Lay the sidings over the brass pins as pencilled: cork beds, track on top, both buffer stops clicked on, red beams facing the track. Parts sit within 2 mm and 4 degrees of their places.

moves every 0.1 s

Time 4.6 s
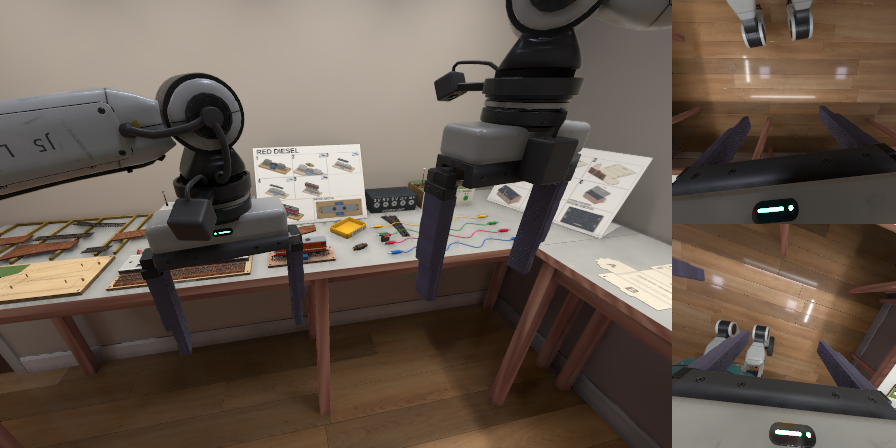C527 R544551317500600500594500535128e607487275 L473572316500600500406500465128e417515268 E480527

hold
E510500
E535500
E567500
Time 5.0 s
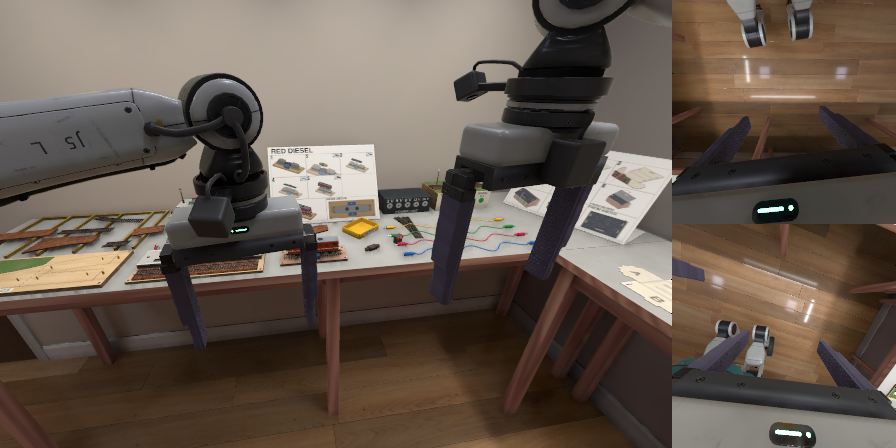C527 R551551314500600500596500527128e610487267 L480572318500600500404500473128e420515275 E485527

E593500
E601500
E589500
E559500
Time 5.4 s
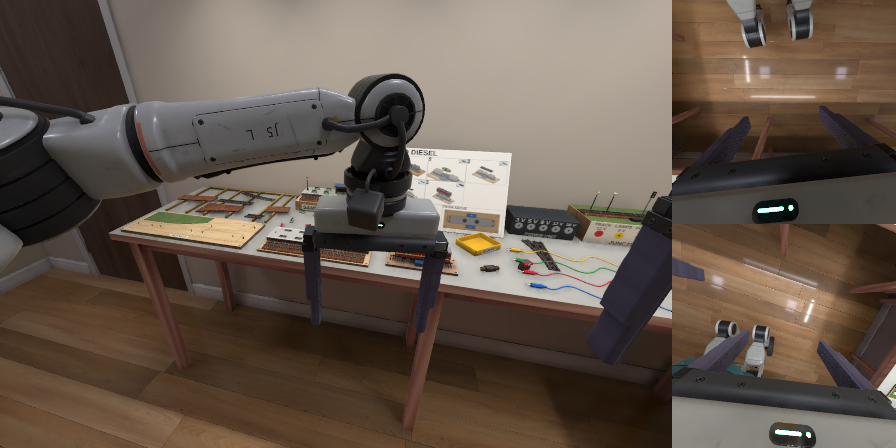C527 R581551288500600500599500487128e616487222 L518572320500600500401500513128e445515304 E508527

hold
hold
hold
hold
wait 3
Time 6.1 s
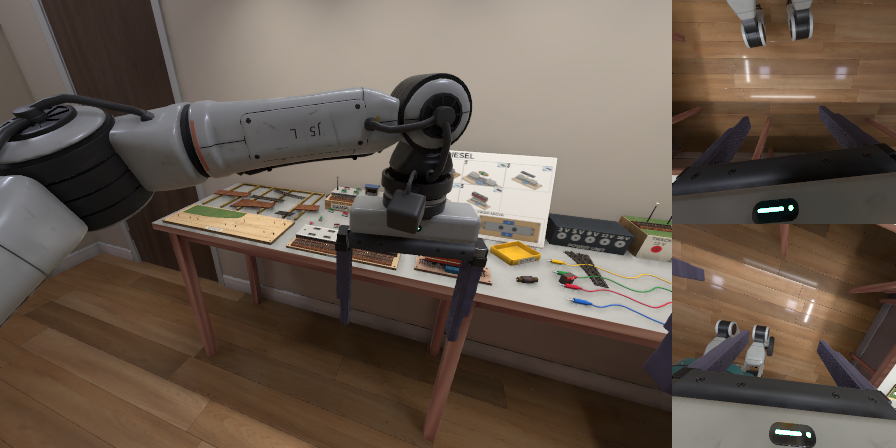C527 R584551283500600500598500481128e616487214 L524572319500600500402500519128e450515308 E512527

R500497500e500497500 L500497500e500497500
R500490500e500490500 L500490500e500490500
R500483500e500483500 L500483500e500483500
R500478500e500479500 L500478500e500479500
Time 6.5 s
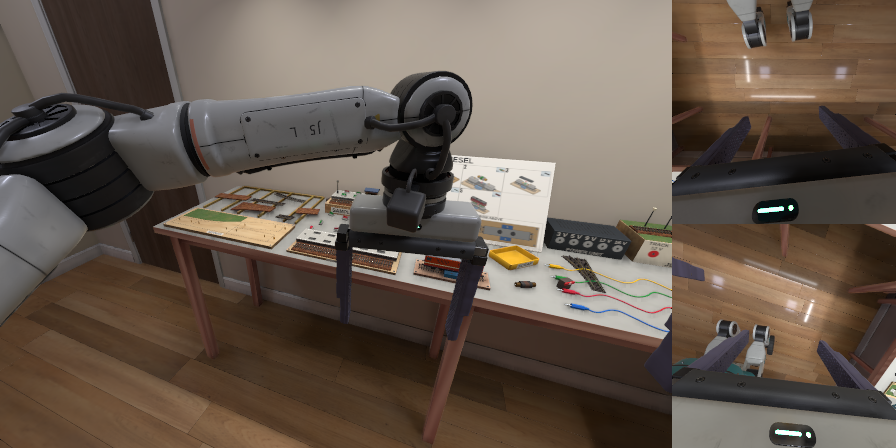C527 R585550283500600500598500481128e616488214 L524572319500600500402500519128e450516308 E512527

R500474500e499477500 L500474500e501477499
R500474500e499478500 L500474500e501477499
R500478500e499479500 L500478500e500479500
R500481500e500480500 L500481500e500480500
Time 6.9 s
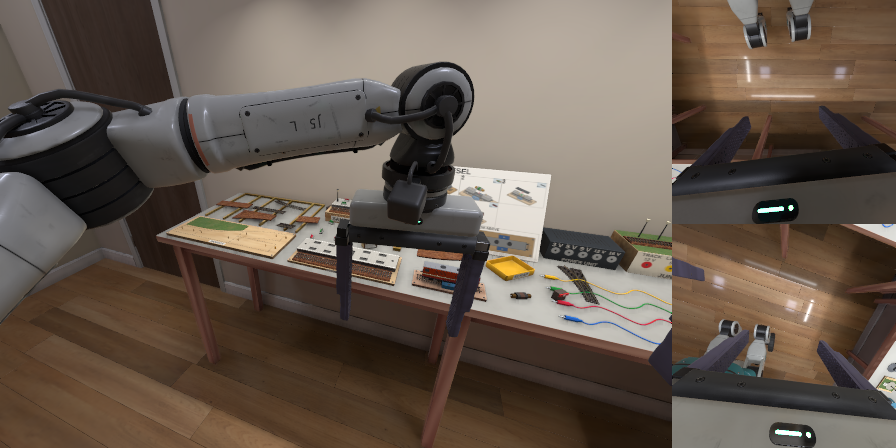C527 R585549283500600500598500481128e615487214 L524570319500600500402500519128e450515307 E512527

R500481500e500480500 L500481500e500480500
R500480500e500480500 L500480500e500480500
R500480500e500480500 L500480500e500480500
R500480500e500480500 L500480500e500480500
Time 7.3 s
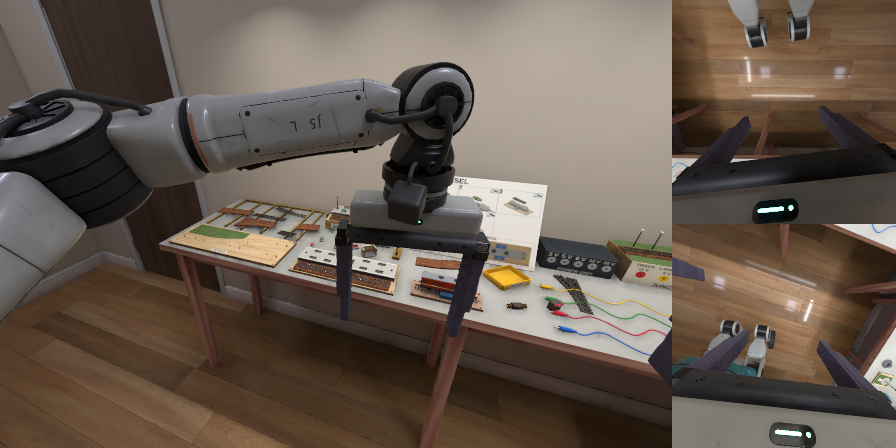C527 R584549283500600500598500481128e615487214 L524570319500600500402500519128e450515307 E512527

R500481500e500480500 L500481500e500480500
R500484500e501481500 L500484500e500482501
R500489500e502484501 L500489500e499485501
hold
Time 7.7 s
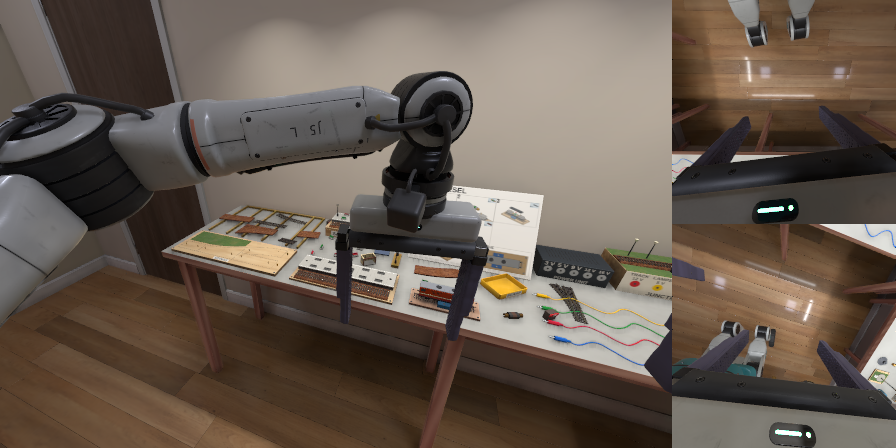C527 R584551283500600500598500481128e616487214 L524572319500600500402500519128e450515308 E512527

hold
hold
hold
hold
B501500501
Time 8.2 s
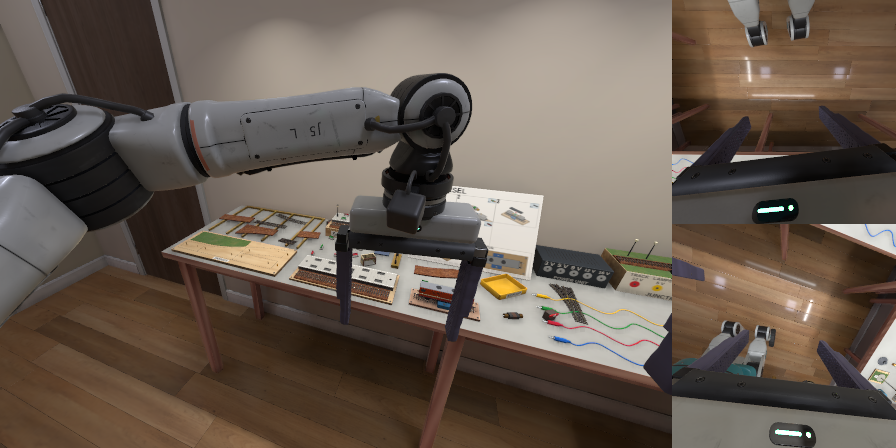C527 R584551283500600500598500481128e616487214 L524572319500600500402500519128e450515308 E512527

B506500507
B516500517
B527501529
R500501503 B537501541
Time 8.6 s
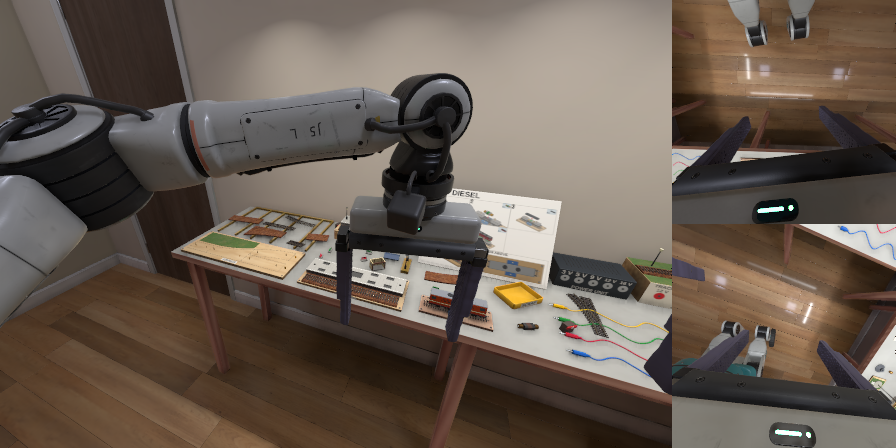C526 R584551283500600501598500481128e616487215 L524572319500600500402500519128e450515308 E512527

L499501502 B545502550
R499500502 B553503558
L499500501 B559504565
B563504570
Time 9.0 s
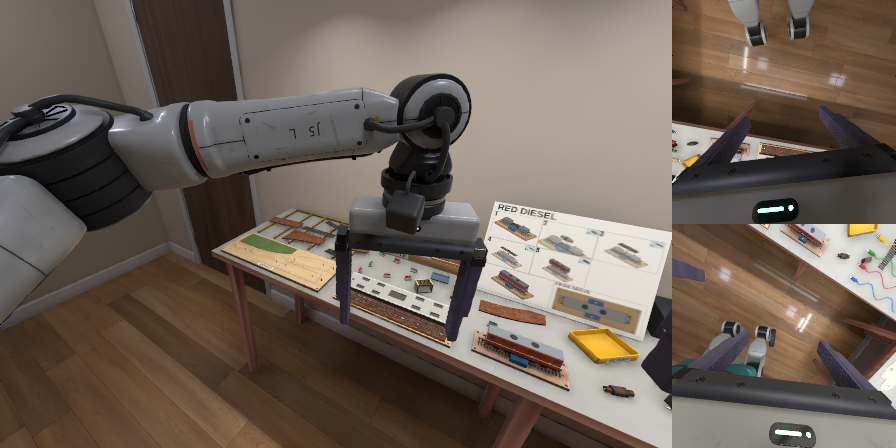C526 R584551283500600501598500481128e615487215 L523572319500600500402500519128e450515308 E512527

B565504572
L499500500 B566504573
B565505572
L499500500 B562505570
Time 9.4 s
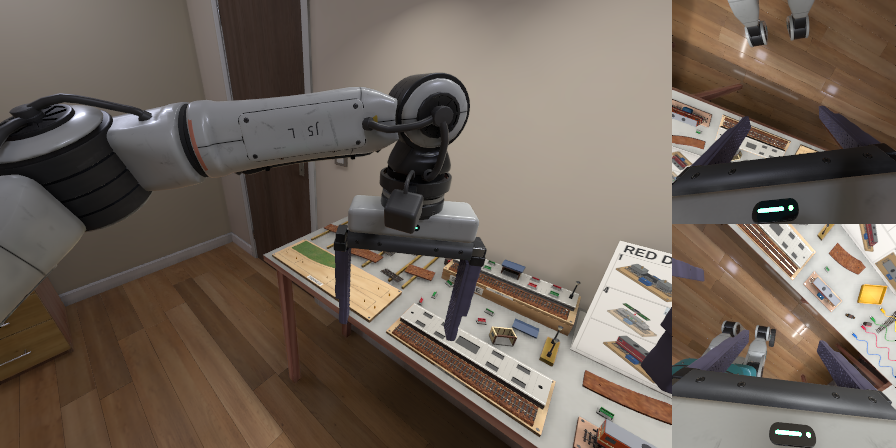C527 R584551283500600500598500481128e615487215 L523572319500600500402500519128e449515308 E512527

B558504565
B552503558
B544502549
B536501540
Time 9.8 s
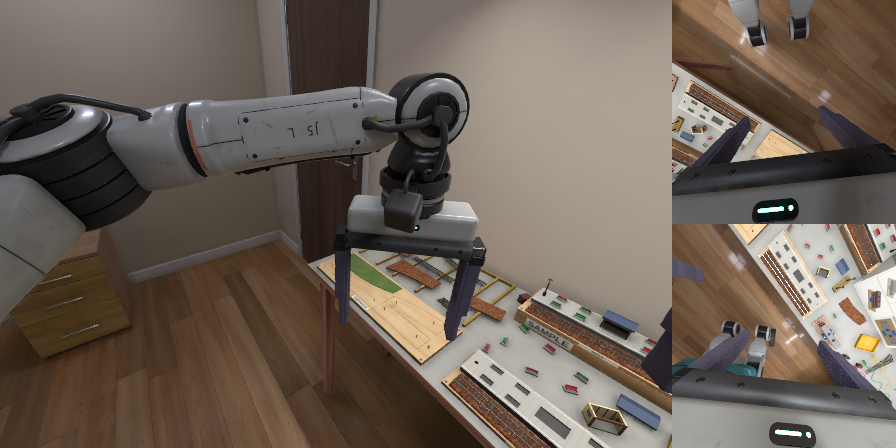C527 R584551283500600500598500481128e615486214 L523572319500600500402500519128e449515307 E512527

R500499498 L500499498 B526500529
L501499499 B516500517
R501500497 L502499498
B500500498
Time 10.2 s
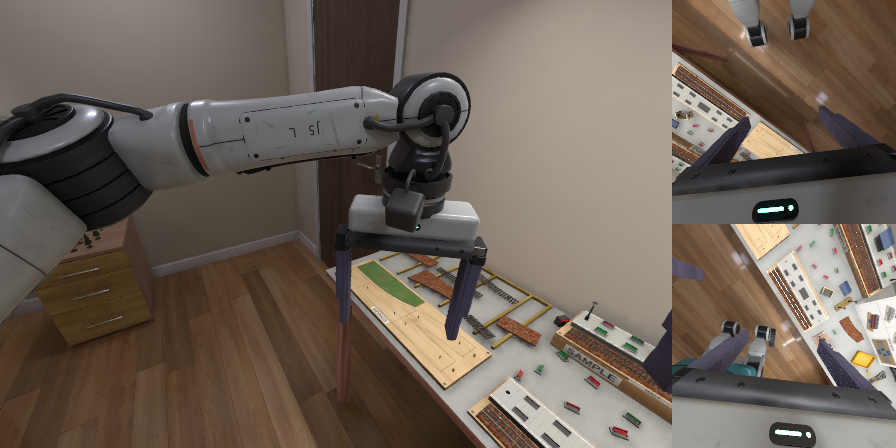C527 R584551283500600500598500481128e616487214 L524572319500600500402500519128e450515307 E512527

B500500493
B501500489
B502500484
B503500479
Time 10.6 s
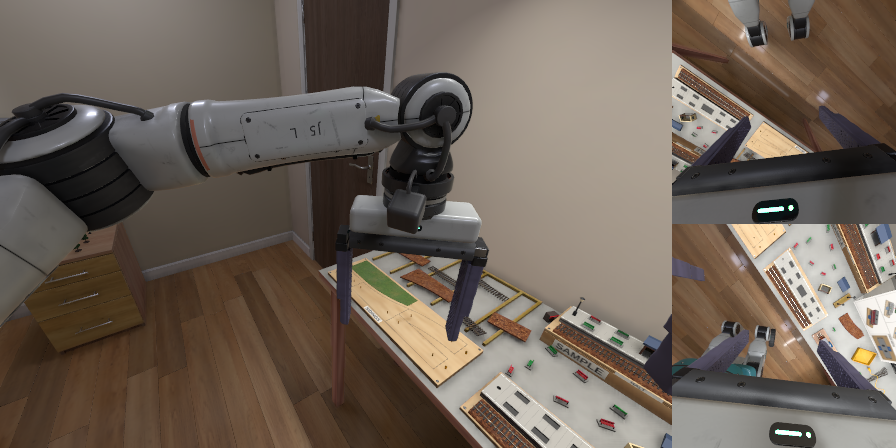C527 R585551283500600500598500481128e616487214 L524572319500600500402500519128e450515307 E512527

B504500475
B504500470
B504500466
B505500462
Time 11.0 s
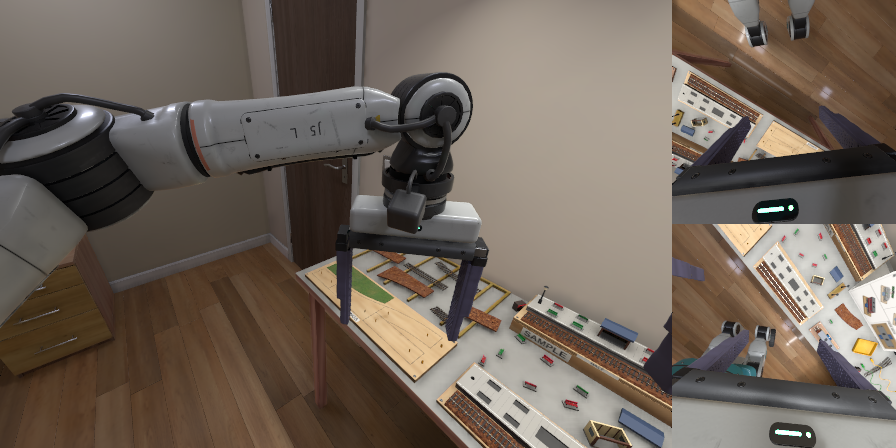C527 R585551283500600500598500481128e616487214 L524572319500600500402500519128e450515307 E512527

R501499499 L501500500 B505500458
B506500454
B506499450
B506499446
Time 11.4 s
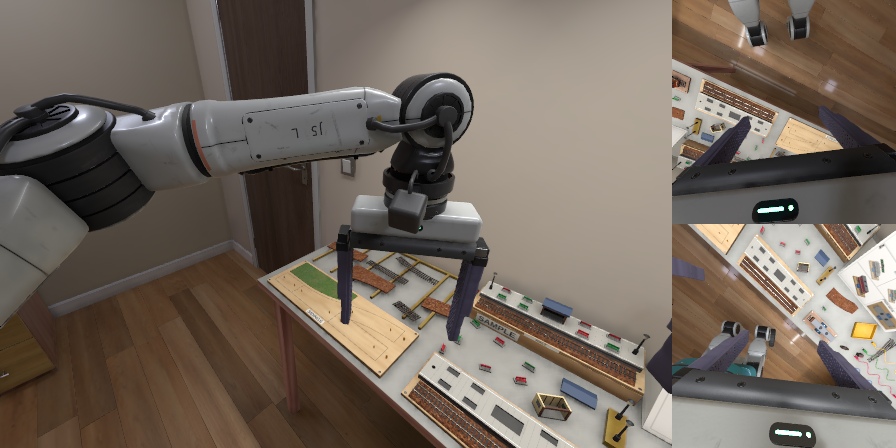C527 R585551283500600500598500481128e616487214 L524572319500600500402500519128e451515308 E512527

B507500442
B507500439
L500500500 B507500436
B508499434
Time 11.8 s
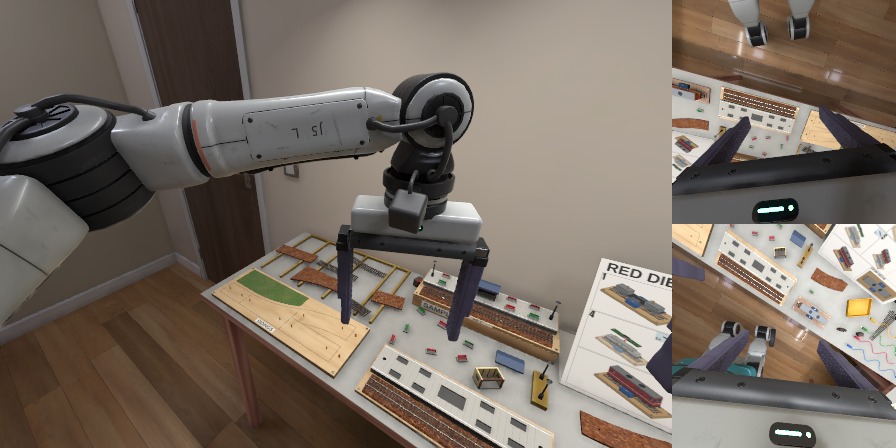C527 R585551283500600500598500481128e616487214 L524572319500600500402500519128e451515307 E512527

B509499431
B509499428
B509500425
R500500499 B509500423
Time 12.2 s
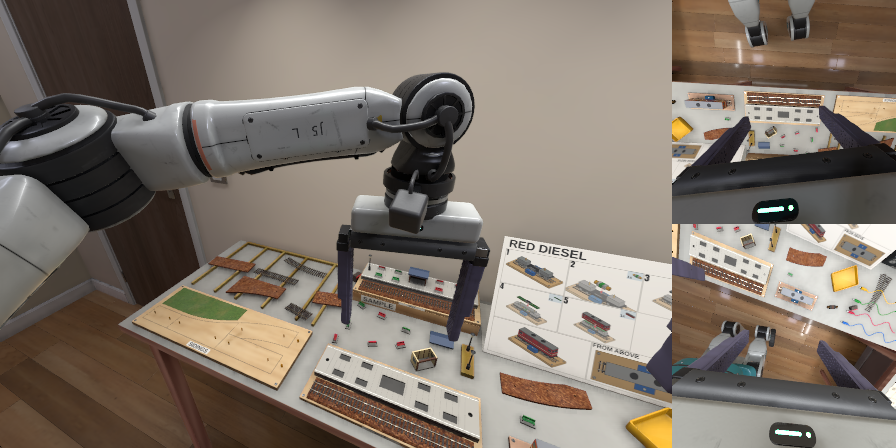C527 R585551283500600500598500481128e616487214 L524572319500600500402500519128e451515307 E512527

B509499421
B509499419
B510499417
B510499416
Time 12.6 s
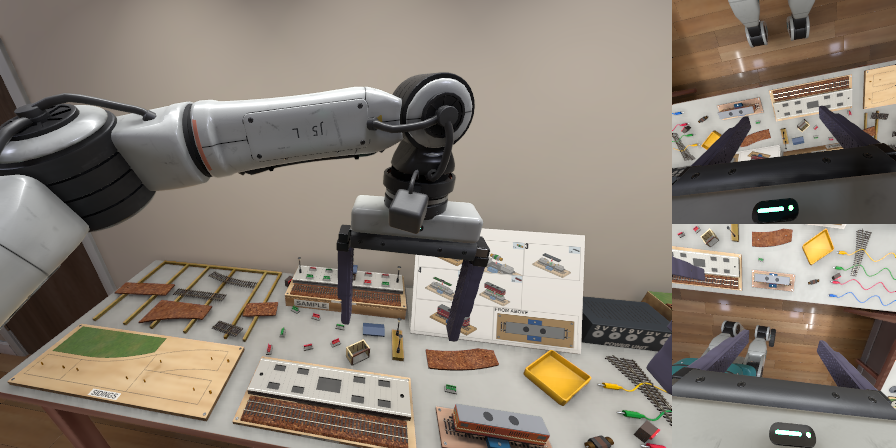C527 R585551283500600500598500481128e616487214 L524572319500600500402500519128e451515308 E512527

R500500500 L500500500 B510499416
B510499415
B510499414
B510500414
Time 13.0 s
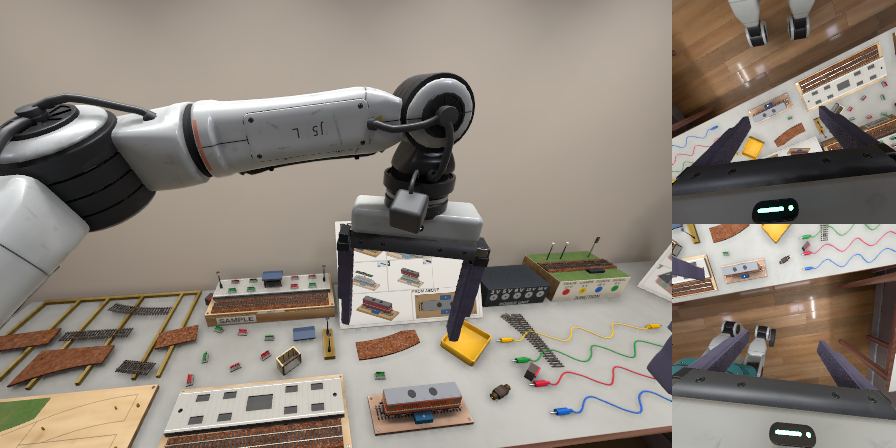C527 R585551282500600500598500481128e616487214 L524572319500600500402500519128e451515307 E512527

B510500414
B510499414
B510499415
B510499416
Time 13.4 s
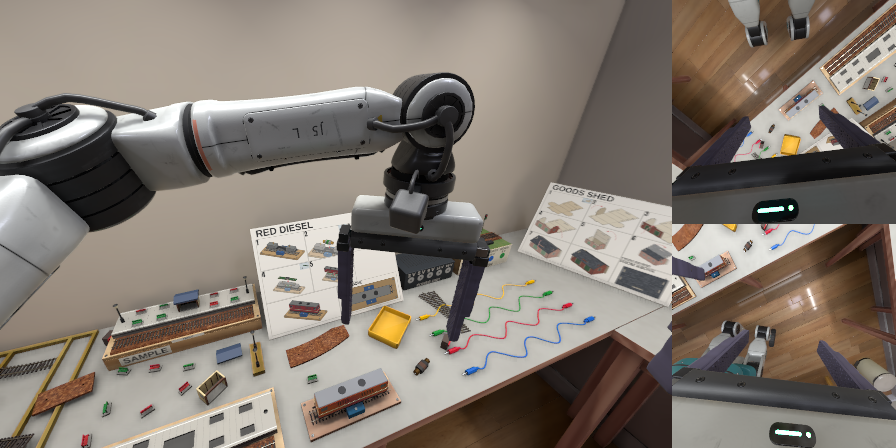C527 R585551282500600500598500481128e616487214 L524572319500600500402500519128e451515307 E512527

B510499416
B510499417
B510499419
B509500421
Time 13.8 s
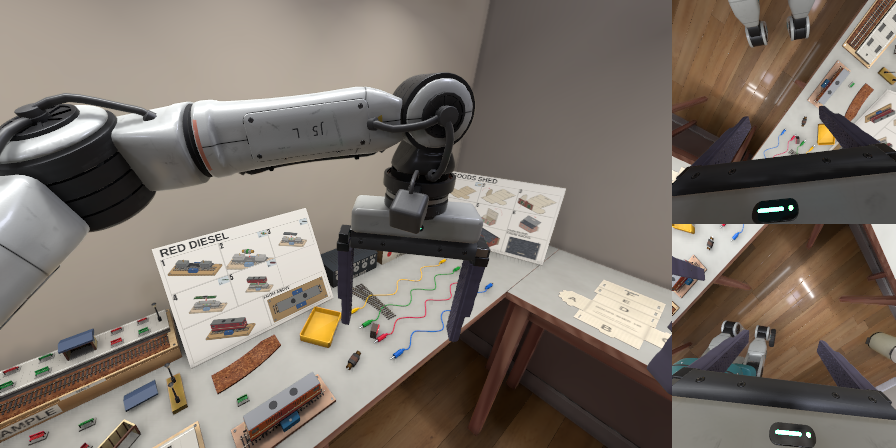C527 R585551282500600500598500481128e616487214 L524572319500600500402500519128e451515307 E512527

B509500422
B509499424
B509499427
B508499430
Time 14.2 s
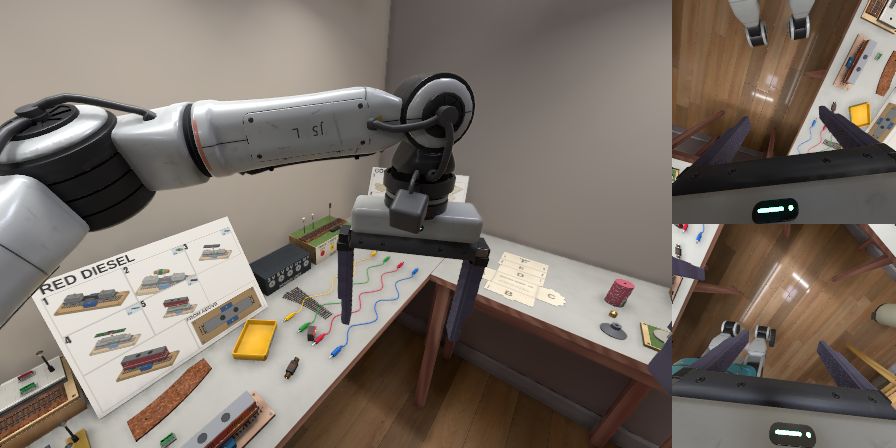C527 R585551282500600500598500481128e616487214 L524572319500600500402500519128e450515307 E512527

B508500433
B508500435
B507500438
B507499442
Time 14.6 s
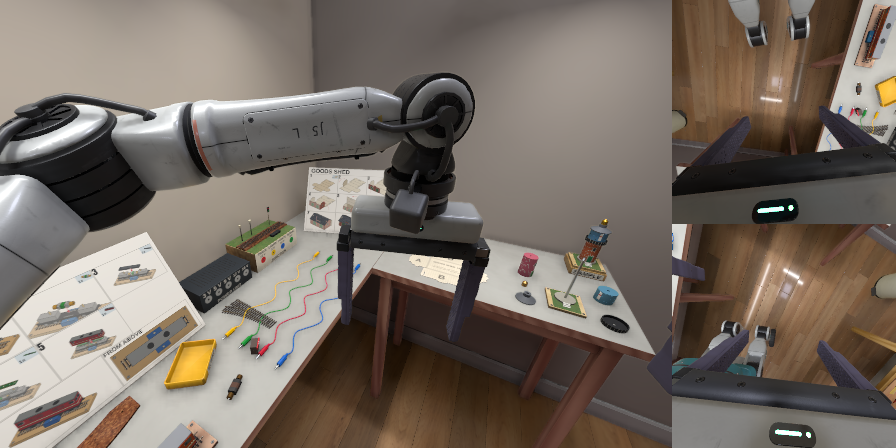C527 R585551282500600500598500481128e616487214 L524572319500600500402500519128e451515307 E512527

B506499446
B506500449
B506500452
R499500500 L499500500 B505500456
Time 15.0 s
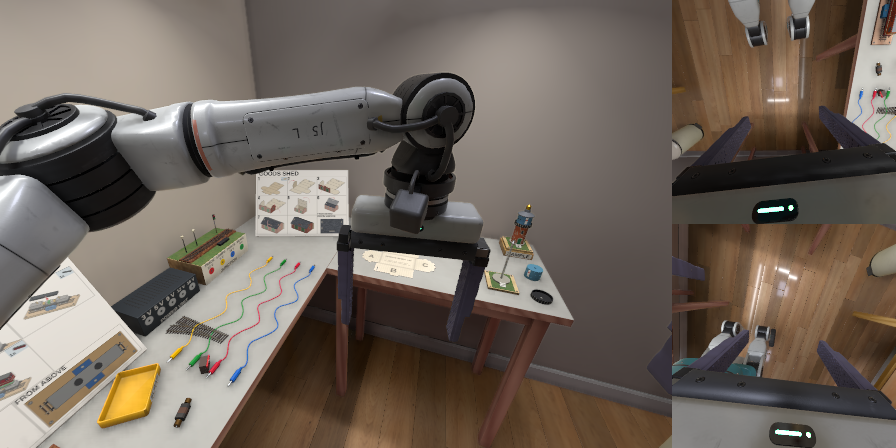C527 R585551282500600501598500481128e616487214 L524572319500600500402500519128e451515308 E512527

B504500461
B504500465
B504500469
R500500501 B503500474
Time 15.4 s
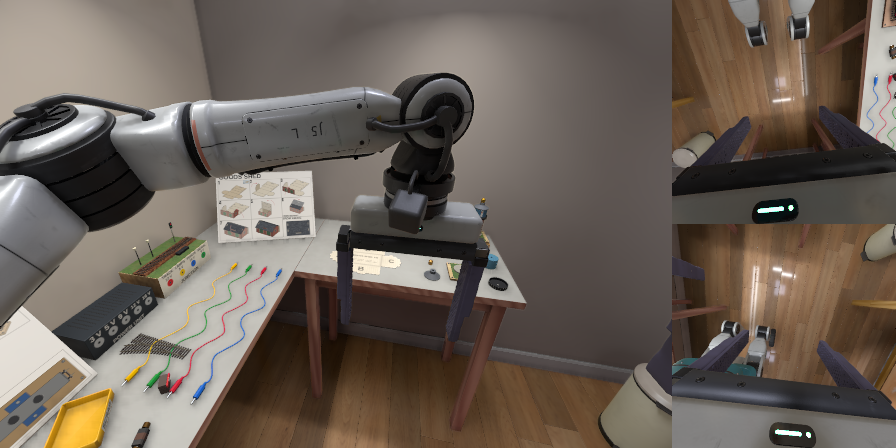C527 R585551283500600500598500481128e616487214 L524572319500600500402500519128e450515308 E512527

B503500478
B502500483
R499500501 L499500500 B502500487
B501500492
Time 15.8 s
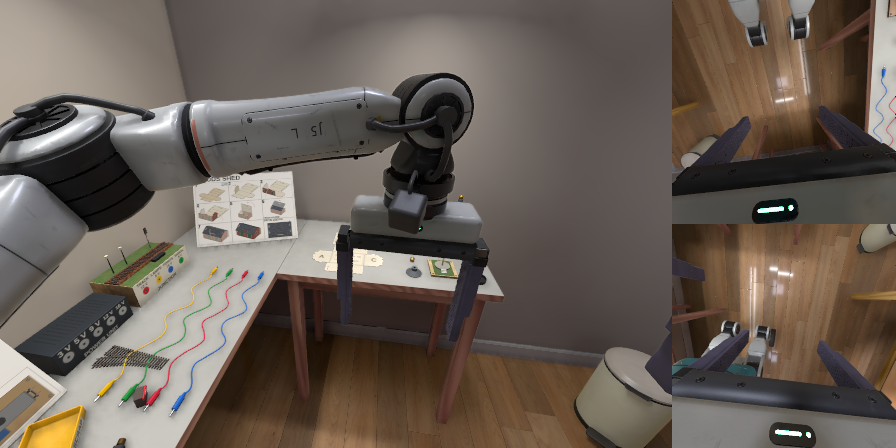C527 R584551283500600500598500481128e616487214 L524572319500600500402500519128e450515308 E512527

hold
hold
hold
E514507
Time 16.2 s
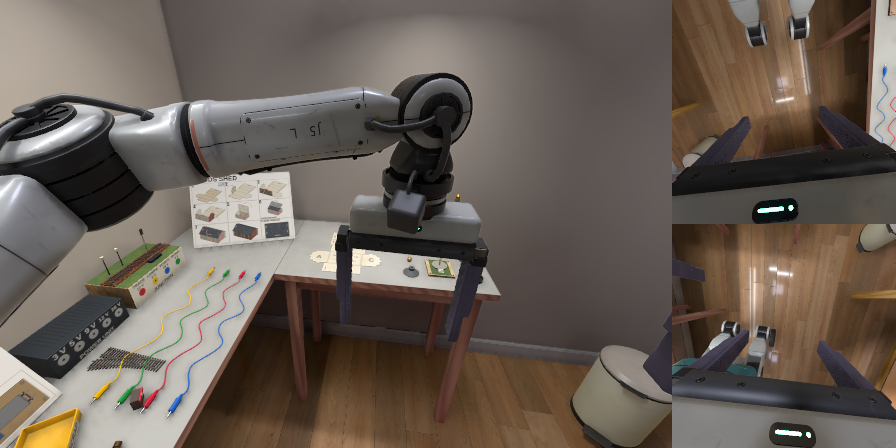C527 R584551283500600500598500481128e616487215 L524572319500600500402500519128e450515308 E512527

E541519
E571533
E588541
E584540
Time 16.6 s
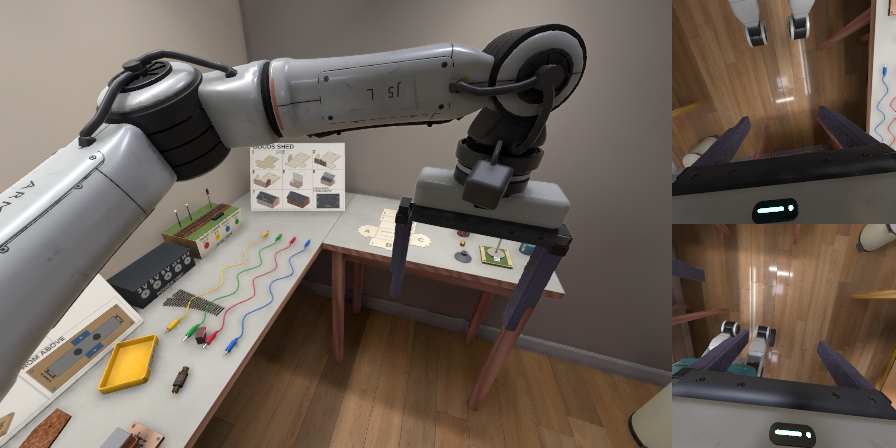C533 R595549263500600500591500458128e609484189 L545570312500600500409500542128e470512319 E525533

E559528
hold
hold
hold
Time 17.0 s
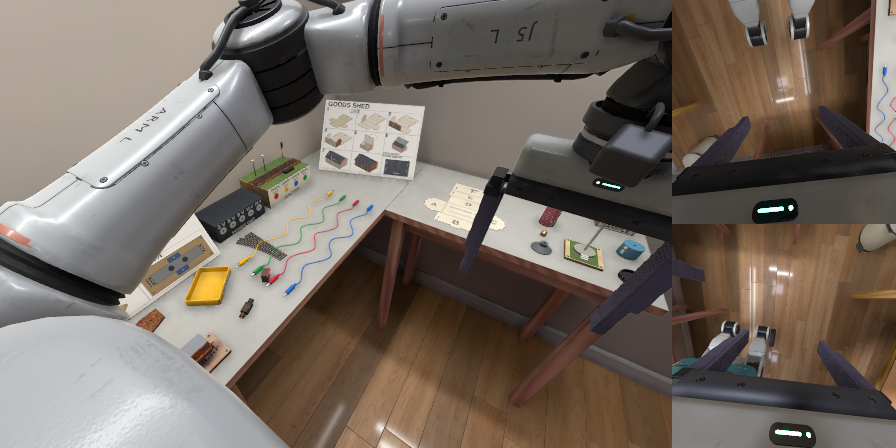C539 R600547245500600500580500440128e599482170 L561568303500600500420500560128e489510325 E537539

hold
hold
hold
L494502502500496500500
L487505505500490500500
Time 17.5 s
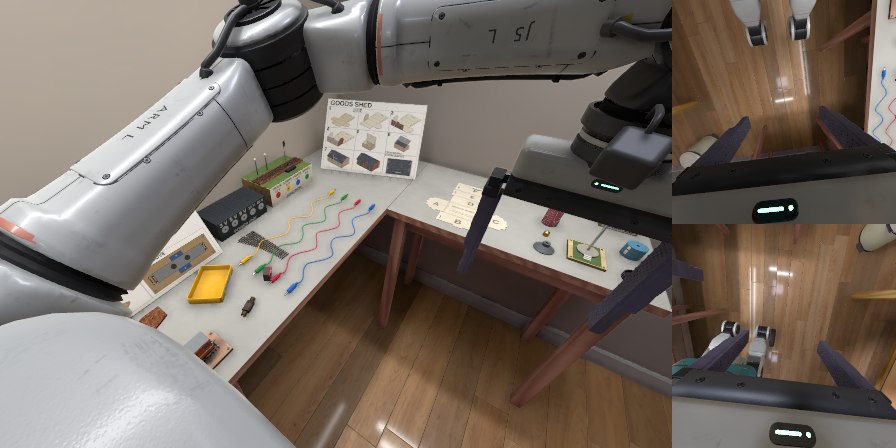C539 R600547244500600500580500440128e599482169 L559568304500600500417500556128e488510325 E537539

L477508510500483500500
L468511514500477500500
L462513517500473500500
L460514518500470500500
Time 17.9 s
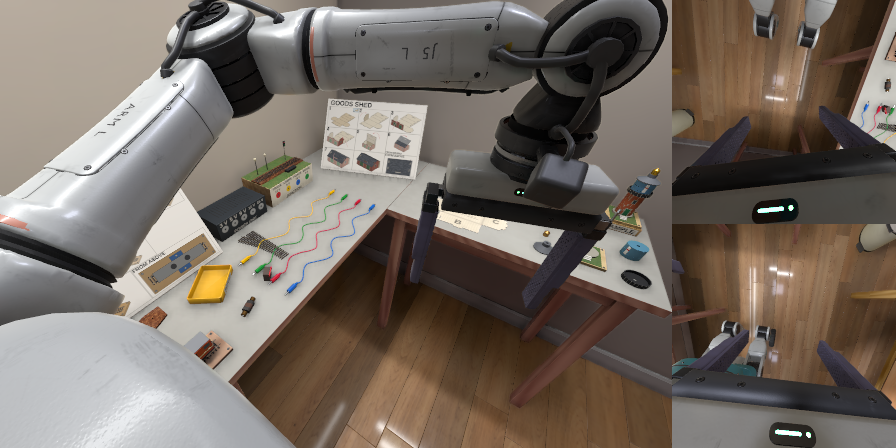C539 R600547244500600500580500440128e599482169 L545573310501600501403500523128e475512332 E537539

L458515518499469501500
L458515517499470501500e456503509
L458515518500470501500
L459514518500469501500
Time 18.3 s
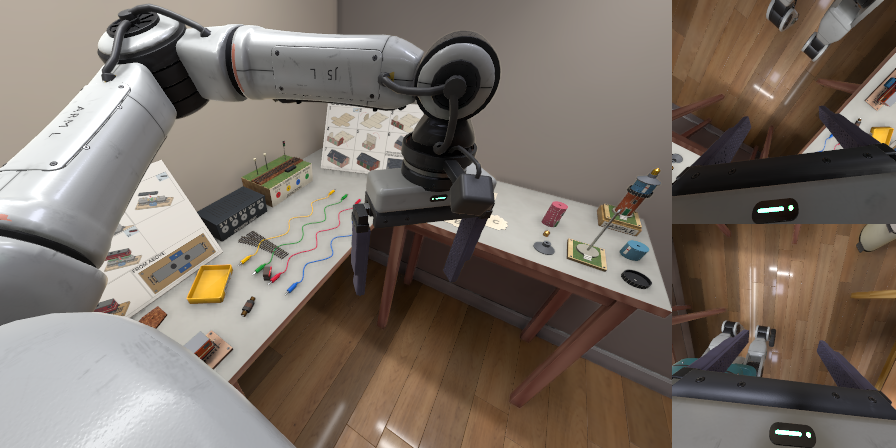C539 R600546244500600500580500440128e599482169 L526580318500600500403500477128e456513336 E537539

L459515518500469501500
L458515518500470500500
L458515517500470500500
L459514517500469501500e457510493
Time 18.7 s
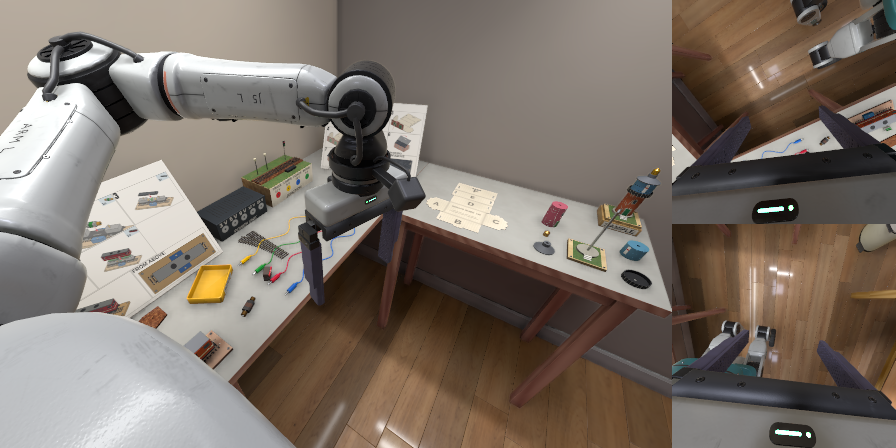C539 R600546244500600500580500440128e599482169 L508587325501600500424500435128e435519336 E537539

L459515518500469501500e458511490
L459515518500470501500e458514488
L458515518500470501500
L458514518500470501500
